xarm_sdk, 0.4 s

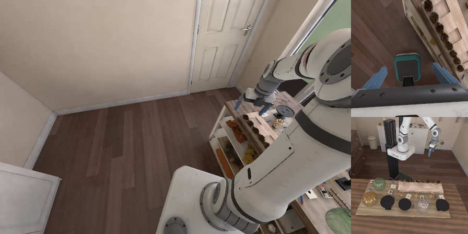R 493 -68 314, 0 0 -100, 0 -100 0, 110. Base. Head 18 53. Camera -6 173 787, 58 18 -80, 30 -95 0
arm.set_servo_cartesian([493.3, -68.4, 314.3, 179.8, 0.0, 0.0])
arm.set_gripper_position(850)
base.move(0.0, 0.0, 0.0)
head.move(17.6, 52.7)

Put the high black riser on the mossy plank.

arm.set_servo_cartesian([493.4, -69.3, 314.3, 179.9, 0.1, 0.0])
base.move(83.0, -1.2, -6.4)
